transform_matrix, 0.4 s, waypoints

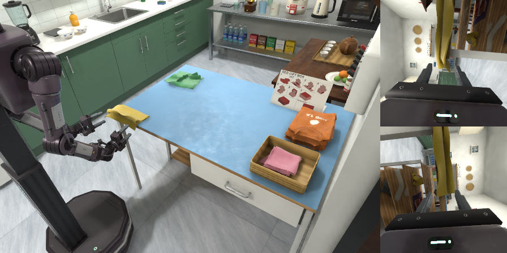R 407 -114 796, 98 20 0, 0 0 100, 56. L 408 128 795, 98 -22 0, 1 0 -100, 56. Base. Camera -264 -1130 1739, 60 49 -63, 59 -81 -6
right matrix: -0.203 -0.002 0.979 0.407 0.979 -0.003 0.203 -0.114 0.003 1.000 0.003 0.796; gripper: 0.056
left matrix: -0.217 0.006 0.976 0.408 -0.976 0.003 -0.217 0.128 -0.004 -1.000 0.005 0.795; gripper: 0.056
base: 0.000 0.000 0.000

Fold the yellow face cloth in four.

right matrix: -0.203 0.004 0.979 0.434 0.979 0.006 0.203 -0.109 -0.005 1.000 -0.005 0.789; gripper: 0.045
left matrix: -0.209 -0.007 0.978 0.426 -0.978 -0.002 -0.209 0.126 0.004 -1.000 -0.007 0.791; gripper: 0.045
